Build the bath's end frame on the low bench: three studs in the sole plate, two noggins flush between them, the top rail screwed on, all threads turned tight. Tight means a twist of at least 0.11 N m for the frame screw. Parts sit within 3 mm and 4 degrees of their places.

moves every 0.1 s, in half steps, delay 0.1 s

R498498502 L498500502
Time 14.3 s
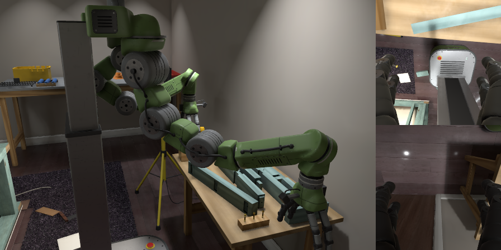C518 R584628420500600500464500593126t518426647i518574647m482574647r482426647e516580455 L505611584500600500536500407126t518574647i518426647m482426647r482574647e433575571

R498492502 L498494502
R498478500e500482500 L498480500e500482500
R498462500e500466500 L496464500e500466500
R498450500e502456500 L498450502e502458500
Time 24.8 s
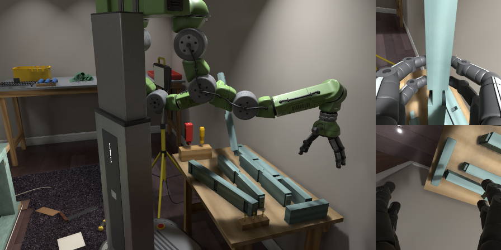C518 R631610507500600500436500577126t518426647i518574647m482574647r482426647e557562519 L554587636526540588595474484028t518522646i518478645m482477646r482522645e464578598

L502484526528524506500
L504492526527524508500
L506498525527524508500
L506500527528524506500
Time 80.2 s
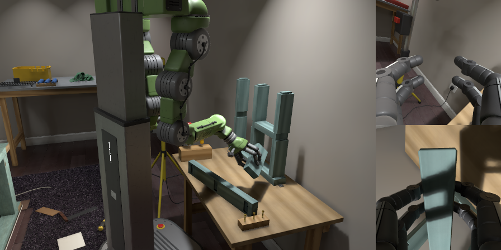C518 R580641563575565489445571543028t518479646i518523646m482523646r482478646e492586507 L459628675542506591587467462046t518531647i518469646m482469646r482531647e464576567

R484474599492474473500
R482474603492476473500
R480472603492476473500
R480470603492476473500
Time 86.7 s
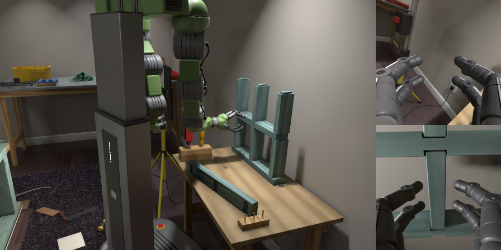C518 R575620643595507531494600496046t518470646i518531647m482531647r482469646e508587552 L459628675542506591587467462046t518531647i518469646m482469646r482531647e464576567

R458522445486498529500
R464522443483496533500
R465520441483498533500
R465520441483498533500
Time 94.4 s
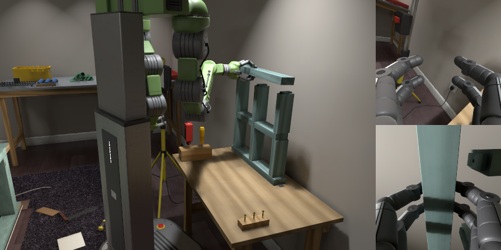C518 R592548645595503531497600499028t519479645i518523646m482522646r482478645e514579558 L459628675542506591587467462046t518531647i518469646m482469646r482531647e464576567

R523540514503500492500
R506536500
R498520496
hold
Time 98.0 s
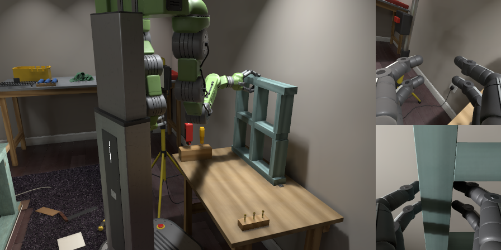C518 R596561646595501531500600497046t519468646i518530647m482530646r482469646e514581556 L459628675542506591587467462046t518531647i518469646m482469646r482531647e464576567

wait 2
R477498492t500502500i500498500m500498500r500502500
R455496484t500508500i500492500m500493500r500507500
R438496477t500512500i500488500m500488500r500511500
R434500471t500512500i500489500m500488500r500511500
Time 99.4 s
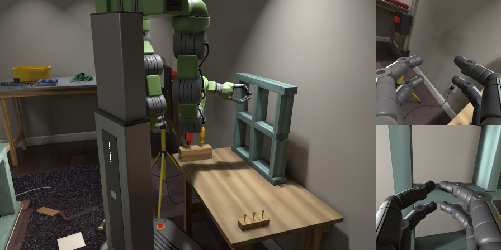C518 R580577617596525514477596484005t519488645i518509644m482510644r482490644e507585536 L459628675542506591587467462046t518531647i518469646m482469646r482531647e464576567

R507560410482522525500
R507558410482520525500
R507558410482520525500
R507558410482522525500
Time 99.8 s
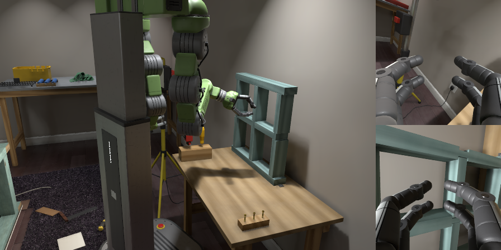C518 R581591597590543497458587476017t519483646i518517646m482516646r482483646e505585528 L459628675542506591587467462046t518531647i518469646m482469646r482531647e464576567

R505558412482520525500
R505556412482520525500
R503556410482520525500
R503556410482522525500
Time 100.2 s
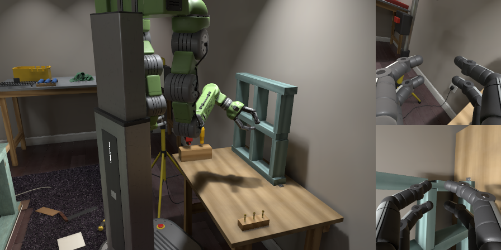C518 R582604577579557478439574473018t519483646i518517646m482516646r482483646e503585523 L459628675542506591587467462046t518531647i518469646m482469646r482531647e464576567

R503556410482522525500
R501556410480520525500
R499556410480520525500
R499554410482520525500
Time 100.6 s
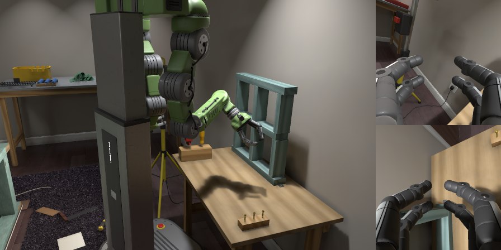C518 R582618555560567456421556475018t519483646i518517646m482516646r482483646e500584520 L459628675542506591587467462046t518531647i518469646m482469646r482531647e464576567

R499552410484520525500
R497552409484518525500
R495552409484518525500
R493552407482518523500
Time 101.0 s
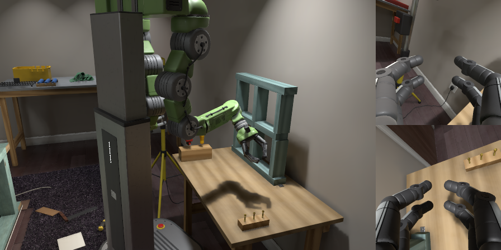C518 R581630534540570441409536482018t519483646i518517646m482516646r482483646e498585522 L459628675542506591587467462046t518531647i518469646m482469646r482531647e464576567

R495552407482518523500
R497550407482520525500
R497550409482520527500
R499550414482518525500
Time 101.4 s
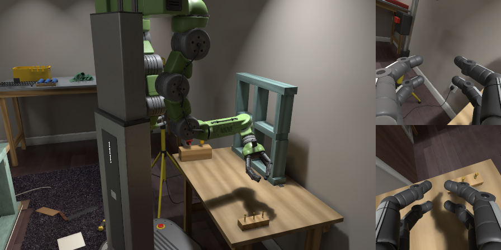C518 R580640516520568429402519491018t519483646i518517646m482516646r482483646e500586525 L459628675542506591587467462046t518531647i518469646m482469646r482531647e464576567

R500554424484516523500
R501556438488512519500
R501548466493506509500
R501536490
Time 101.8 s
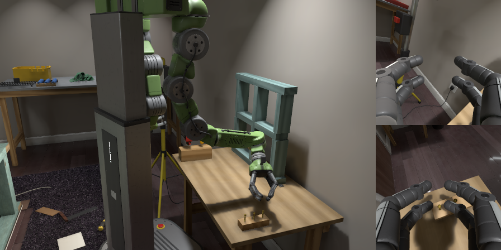C518 R579652499499561421400501502018t519483646i518517646m482516646r482483646e510588529 L459628675542506591587467462046t518531647i518469646m482469646r482531647e464576567

R500520500
hold
hold
R500498502500500500500
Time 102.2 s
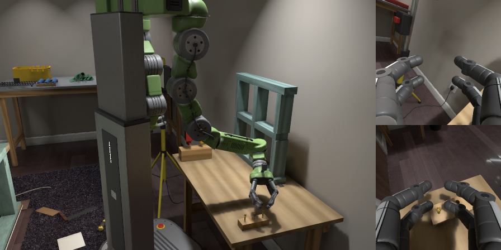C518 R579657498498560420400500503018t519483646i518517646m482516646r482483646e512588529 L459628675542506591587467462046t518531647i518469646m482469646r482531647e464576567

hold
hold
hold
hold
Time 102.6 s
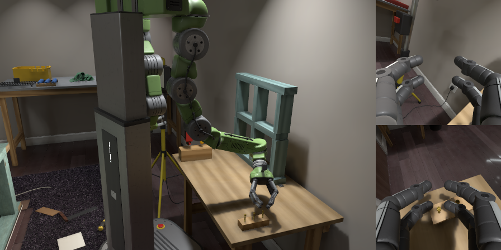C518 R579657498498560420400500503018t519483646i518517646m482516646r482483646e512588529 L459628675542506591587467462046t518531647i518469646m482469646r482531647e464576567

hold
R500500502
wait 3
R498516500
R498532498
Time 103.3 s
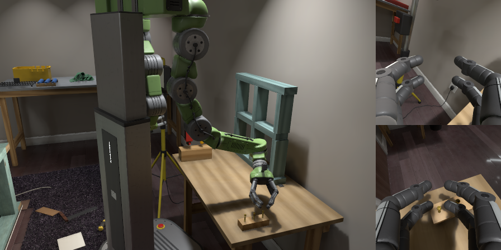C518 R579657498498560420400500503018t519483646i518517646m482516646r482483646e513588529 L459628675542506591587467462046t518531647i518469646m482469646r482531647e464576567

R496536498
R498532500
R498518500
R498506502
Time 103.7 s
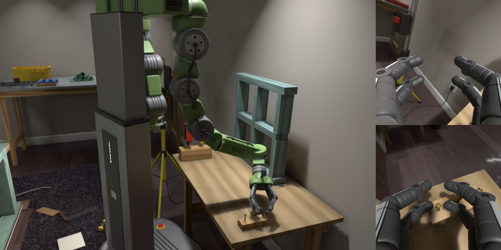C518 R579664498497560420400500503018t519483646i518517646m482516646r482483646e516589530 L459628675542506591587467462046t518531647i518469646m482469646r482531647e464576567

hold
hold
Rt500502500i500498500m500498500r500502500
Rt500505500i500496500m500496500r500504500
Rm500496500r500504500
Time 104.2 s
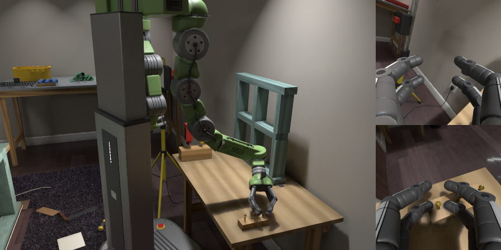C518 R579665498498560420400500503016t519484646i518516646m482516646r482484646e516589530 L459628675542506591587467462046t518531647i518469646m482469646r482531647e464576567

Rt500505500i500496500m500495500r500505500
Rt500505500i500496500m500495500r500505500
Ri500496500m500495500r500505500
Rt500505500i500496500m500495500r500505500
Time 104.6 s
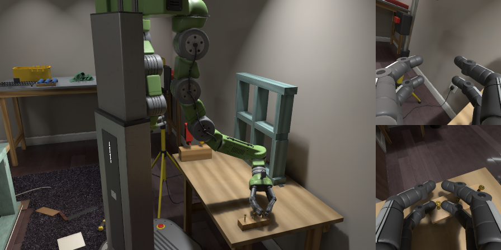C518 R579665498498560420400500503004t519491646i518511646m482510647r482490646e516589530 L459628675542506591587467462046t518531647i518469646m482469646r482531647e464576567

Rt500505500i500496500m500495500r500505500
Ri500496500m500500499r500500499
Ri500495500m500500499r500500499
Rt500501499i500498499m500496498r500504498
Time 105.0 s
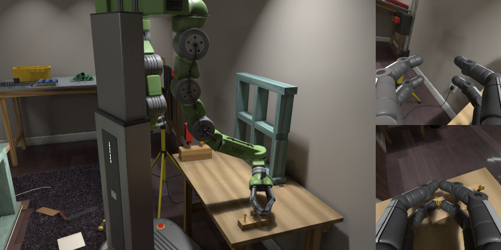C518 R579665498498560420400500503000t519495647i518509647m482509647r482491647e516589530 L459628675542506591587467462046t518531647i518469646m482469646r482531647e464576567

Rm500495499r500505499
Rt500502499i500498498m500495499r500505499
R500494500
R500476500
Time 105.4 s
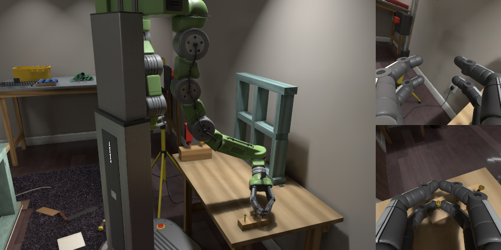C518 R579665498498560420400500503000t519494647i518508646m482508647r482492647e516589530 L459628675542506591587467462046t518531647i518469646m482469646r482531647e464576567

R500456500
R502436504500498500500
R509422509500494500500
R522416522498490498500
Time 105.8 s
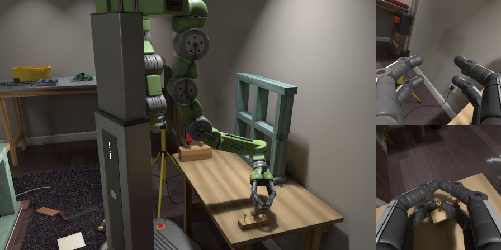C518 R580655499499561421400500501000t519495647i518508646m482508647r482492647e511588529 L459628675542506591587467462046t518531647i518469646m482469646r482531647e464576567

R533412535498484496500
R539410543498482496500
R541410545498482496500
R541412545500482496500
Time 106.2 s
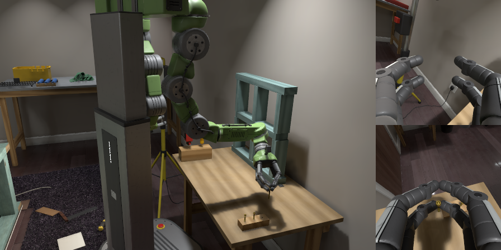C518 R586638505509560421400503491000t519495647i518508646m482508647r482492647e510586529 L459628675542506591587467462046t518531647i518469646m482469646r482531647e464576567

R537412545500482496500
R535410545498482498500
R535408543498482498500
R531410543500484498500
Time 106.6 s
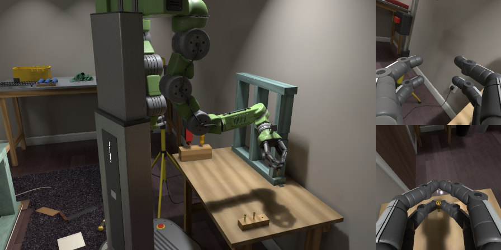C518 R596616516522560423403505476000t519495647i518508646m482508647r482492647e513582531 L459628675542506591587467462046t518531647i518469646m482469646r482531647e464576567

R529408542500484498500
R529408542498484498500
R527408544498484498500
R525408544498484500500
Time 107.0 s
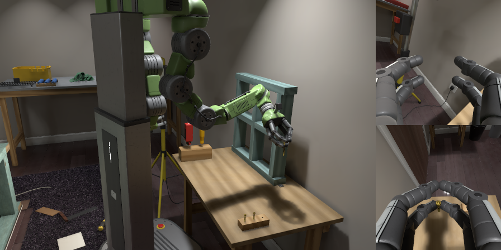C518 R603597526533559426407506464000t519495647i518508646m482508647r482492647e518577535 L459628675542506591587467462046t518531647i518469646m482469646r482531647e464576567

R524408546498484500500
R524408548500484500500
R524410550500486500500
R524410552498486500500
